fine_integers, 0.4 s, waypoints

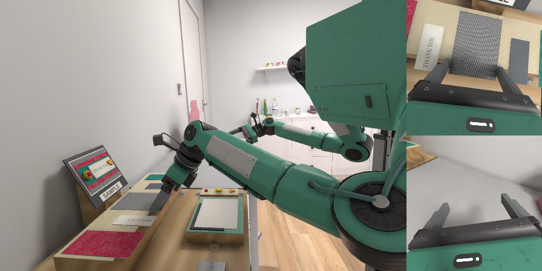R 288 -540 105, 94 -17 -28, -5 -92 38, 110. L 648 -64 80, 56 -22 -80, -37 -93 0, 99. Base. Camera 631 518 354, -18 -97 -19, -98 20 -7
28813,-54019,10538,22572,2667,16250,11000,64837,-6390,7952,28245,-5336,9384,9889,0,0,0

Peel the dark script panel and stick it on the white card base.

28840,-54020,10519,22560,2672,16253,11000,64279,-5907,9471,27772,-6548,9198,9800,5,9,0
